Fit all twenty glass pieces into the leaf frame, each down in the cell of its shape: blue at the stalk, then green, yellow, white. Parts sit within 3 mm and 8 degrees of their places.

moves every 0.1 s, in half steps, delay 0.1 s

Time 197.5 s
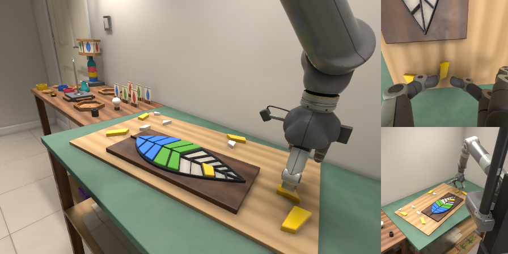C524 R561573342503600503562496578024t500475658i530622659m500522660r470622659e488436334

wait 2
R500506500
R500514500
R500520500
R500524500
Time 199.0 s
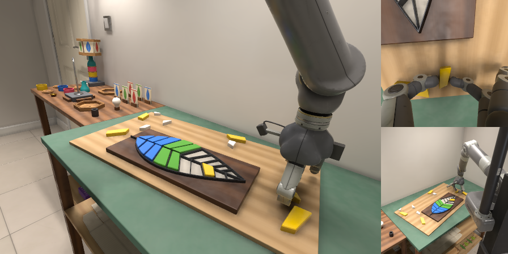C524 R561582343503600503563496577023t500475658i530622659m500522660r470622659e490443334

Rt500505500m500494500
Rt500504500m500495500r500503497
Rt500501498m500496497
Rt500505496i500500499m500489493r500500499
Rt500509493i500496503m500482488r500497503
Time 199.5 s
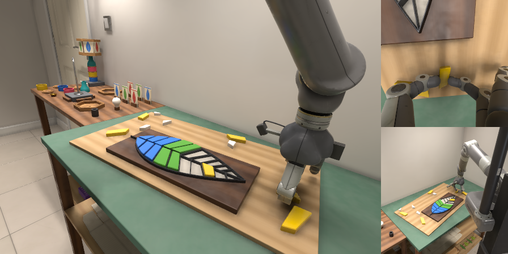C524 R561582343503600503563496577015t500479659i530621660m500517661r470621661e490443334

Rt500511493i500493505m500481489r500494505
R501496499t500513493i500494504m500481489r500494505
R501488499i500497502r500493505
R500478500i500499500r500494504
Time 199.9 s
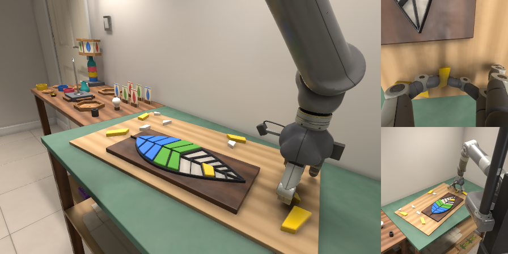C524 R561582342503600503563496577015t500478659i530608670m500516660r470613667e490442334

R499466501r500496503
R496460502499504501500r500495503
R492458503499512501500
R482464510500526500500i500505497r500498501
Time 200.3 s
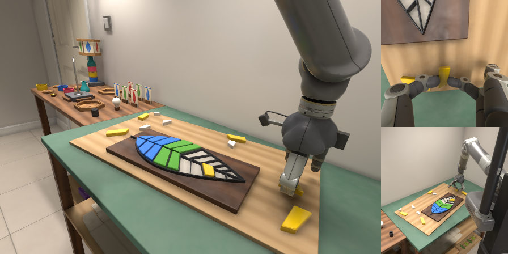C524 R561575343503600503564496577015t500478659i530603673m500516660r470608670e488437335

R467470518501542501500t500513492r500497501
R457478522500556500500e459472546
R448484525500568500500m500481490r500496502e451476558
R443492528499574501500r500494503
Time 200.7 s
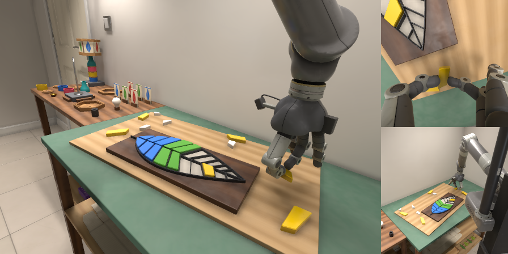C524 R554568346504600503584495554015t500478659i530607671m500516660r470603673e481430341

R444496530499574501500
R446500528499574501500
R446500528500574500500r500497501
R443502528500574500500
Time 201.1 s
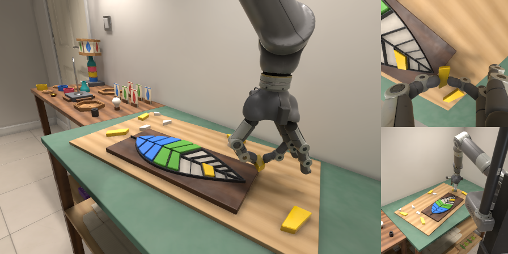C524 R542567352504600500600496499014t500478659i530608671m500516661r470598675e470427354

R444502527500574500500
R446506528499574501500e439518555
R444510530499574501500
R448514528500570500500
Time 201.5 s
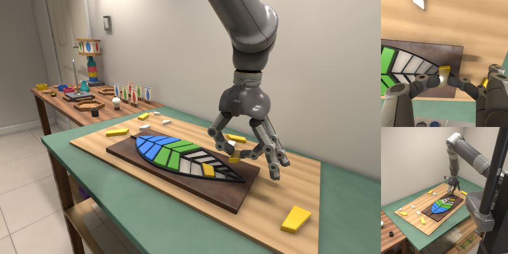C524 R529568359503600498583496444014t500478659i530608671m500516661r470595676e457429365

R454516522500562500500
R465516516500548500500
R475514512500530500500
R487508507500516500500
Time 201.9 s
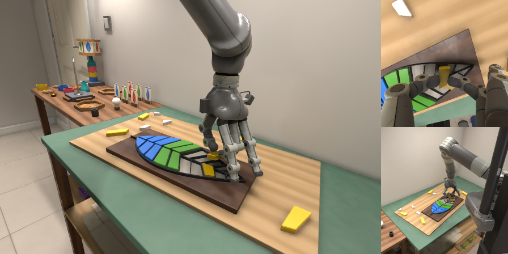C524 R518572364502600496545496411014t500478659i530608671m500516661r470595676e446434374

hold
hold
hold
R500500500
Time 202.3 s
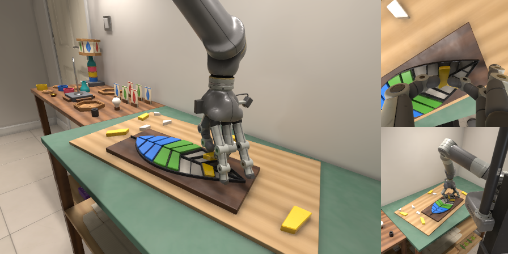C524 R517572365502600496541496409014t500478659i530608671m500516661r470595676e445435375

Ri500504497r500512494
hold
Ri500504497r500511494
Rr500511493
Rr500511493
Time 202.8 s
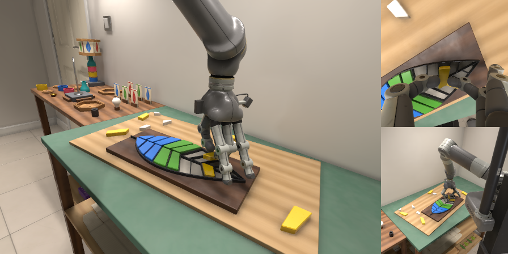C524 R517573365502600496541496409014t500478659i530608670m500516661r470607670e445435375

Rr500511492
Rr500509493
Rr500504497
hold
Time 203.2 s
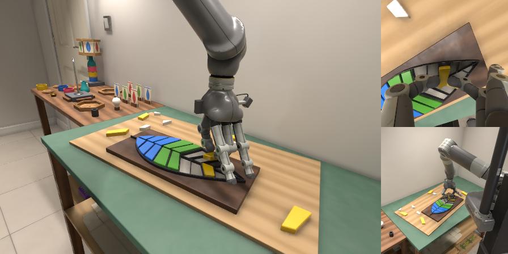C524 R517573365502600496541496409014t500478659i530608670m500516661r470619662e445435375

hold
R500506500500502500500
R500512500500504500500
R500516500
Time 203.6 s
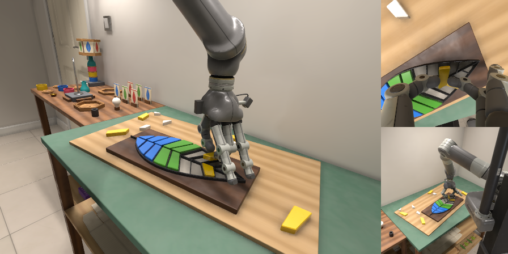C524 R517573365502600496541496409014t500478659i530608670m500516661r470622660e446435375

R500516500500502500500
R501516499
R500514500
R500510500
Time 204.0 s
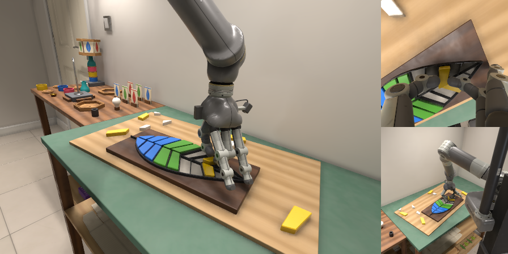C524 R518577365502600496539496408014t500478659i530608670m500516661r470622660e447438375

R499508499
R499506499
hold
hold
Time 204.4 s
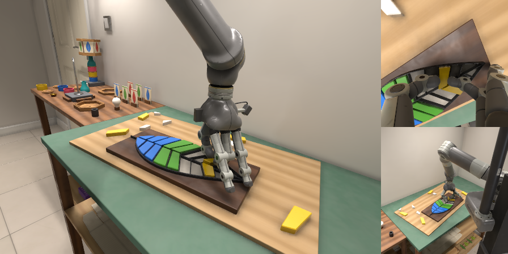C524 R517578365502600496539496408014t500479658i530608670m500516661r470622660e447439375

Rt500507497i500502498m500490495r500502498
Rt500499500i500501500m500499500r500499500
Rt500498500i500501500m500501500r500500501
Rt500497500m500503500
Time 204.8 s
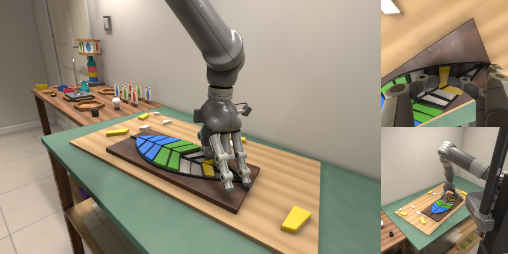C524 R517579365502600496539496408015t500478658i530607671m500516661r470621660e447439375

Rt500495500m500505500
Rt500497500i500508494m500506499r500502499
Ri500511491r500503498
Ri500509493
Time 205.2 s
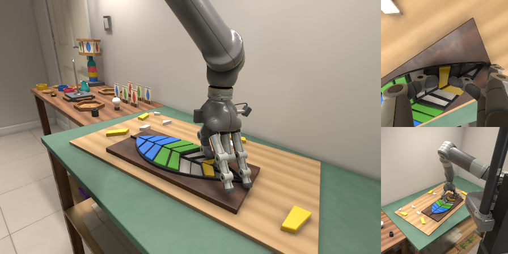C524 R517579365502600496539496408024t500475658i530611669m500521661r470623658e447439375

Rr500501499
Ri500512490
R500496500t500501500i500511491
R500488500i500510492r500502498
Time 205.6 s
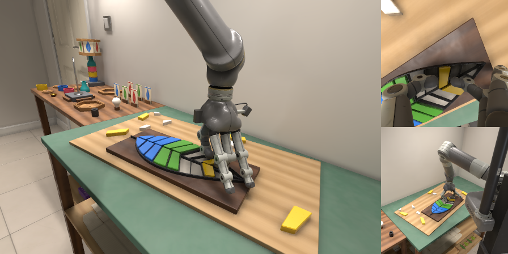C524 R517579365502600496539496408026t500474658i530618663m500523660r470623659e447439375

R503478506500504500500
R509470514500508500500
R518468531500512500500e483502509
R528470549501520499500e481518515
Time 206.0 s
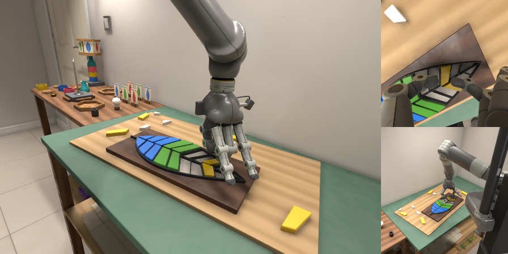C524 R520572368502600496534496406025t500475658i530623659m500523660r470623659e445437376

R539478567500530497500e489534514
R546490579500534497500e499548513
R549500585500536497500
R550504586501538496500
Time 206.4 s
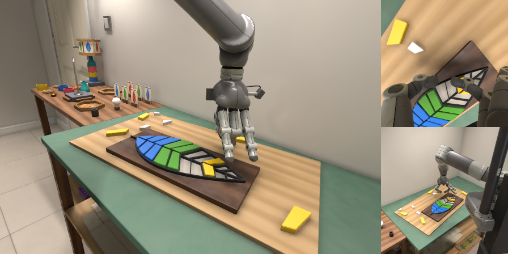C524 R529569385502600495509495401025t500475658i530623659m500523660r470623659e444448379

R550504586501538496500
R550506584501536496500
R546510579501534496500
R540514568501530496500
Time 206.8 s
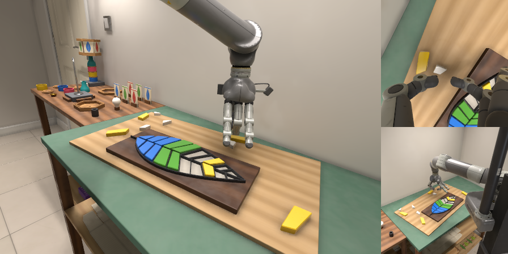C524 R540571404503600493480494402025t500475658i530623659m500523660r470623659e452464377

R534514557501524496500
R525510540503518497500
R515506522503510497500
R507502510
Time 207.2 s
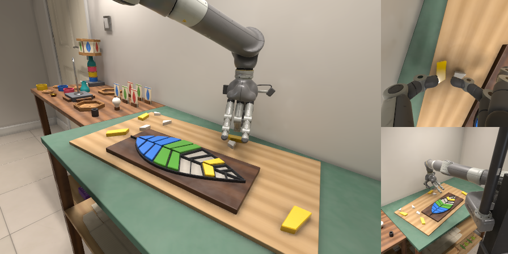C524 R545573413504600492467494406025t500475658i530623659m500523660r470623659e460473371

hold
hold
hold
R500500500
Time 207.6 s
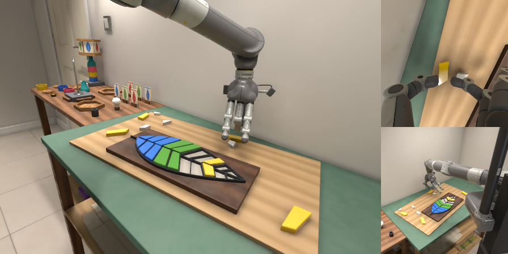C524 R545573414505600493466495406025t500475658i530623659m500523660r470623659e461474370

hold
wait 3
R500506500
R500514500
R501520499
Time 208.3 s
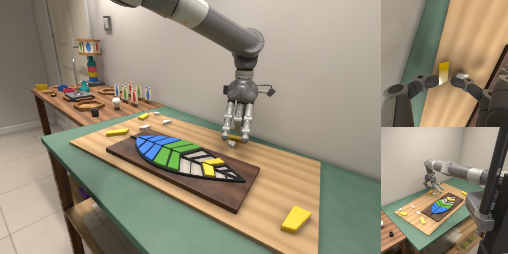C524 R545574414505600493466495406025t500475658i530623659m500523660r470623659e461476370

R501522499501502499500
R500526500
R499526501
R500522500
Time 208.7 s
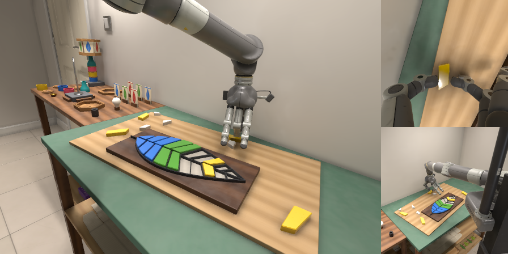C524 R545579414505600494466496406025t500475658i530623659m500523660r470623659e462478369

R501514499
hold
hold
hold
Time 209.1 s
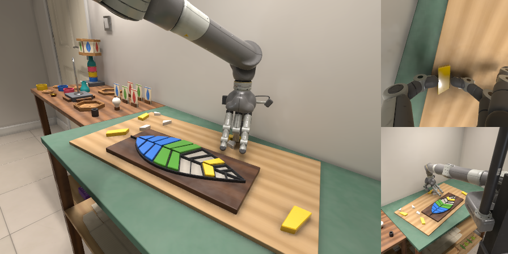C524 R545582414505600494466496406025t500475658i530623659m500523660r470623659e463481368

Rt500505500m500495500r500502498
R500500500
Rm500495500
Rt500500499m500497498r500502498
Rt500505496i500499501m500489494r500499500
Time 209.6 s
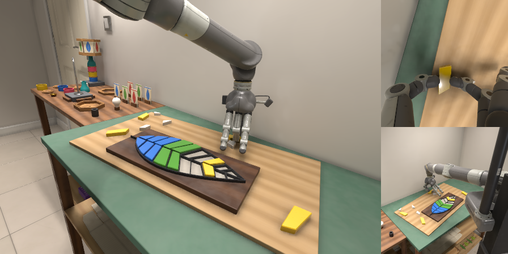C524 R545582414505600494466496406020t500478659i530623659m500521661r470622659e463481368

Rt500509494i500495504m500483490r500496503
R500496500t500511493i500491507m500481489r500493505
R500488500t500512494i500492507m500480489r500494504
R500476500i500492506r500496502
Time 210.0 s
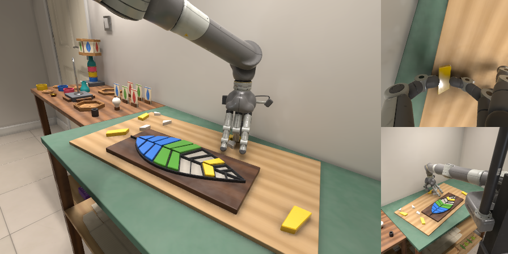C524 R545582414505600494466496406019t500477658i530616664m500520660r470611668e463480368

R500466500i500492505
R496458496500496500500i500492505r500502499
R488458483500492500500i500492505e464458532
R478462471500486500500t500513493i500492505
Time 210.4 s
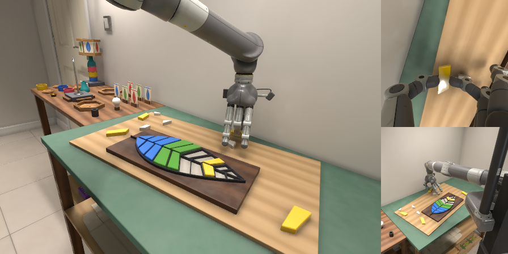C524 R545574413505600494468496405019t500477659i530607670m500520660r470605672e458472373

R466472457499478501500
R460480449499474501500
R453486439497470500500
R446490429497464500500
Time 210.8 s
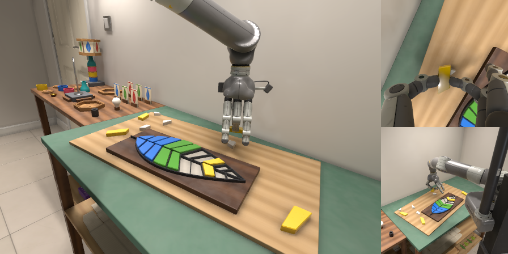C524 R539569405506600495482497402019t500477659i530600675m500520660r470608670e448461378

R437496421497460500500
R433506411497458500500e460432504
R431514410496456502500e473438496
R436518417496460502500e488442489
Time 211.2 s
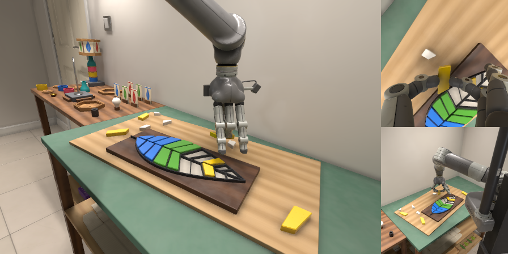C524 R523569385508600497516496401019t500477659i530600675m500520660r470608670e437441380

R449516432499468501500e498456487
R466514454499478501500
R481510474499486501500
R494504489
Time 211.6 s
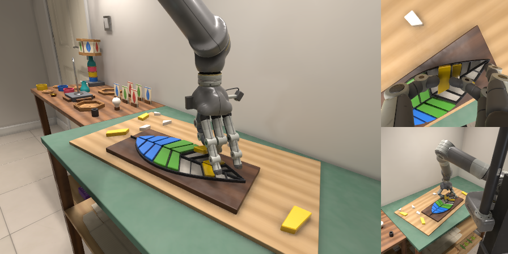C524 R513573372509600498538495408019t500477659i530600675m500520660r470608670e437434378

hold
R500500500
hold
Ri500507495m500481490r500504497
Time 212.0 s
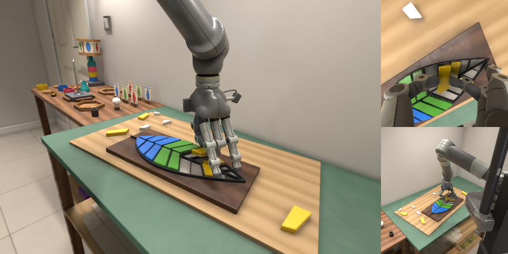C524 R513573371508600498539495408019t500477659i530600675m500520660r470608670e437434378

Ri500511493
Ri500511493r500504497
Ri500511493r500504497
Ri500511492
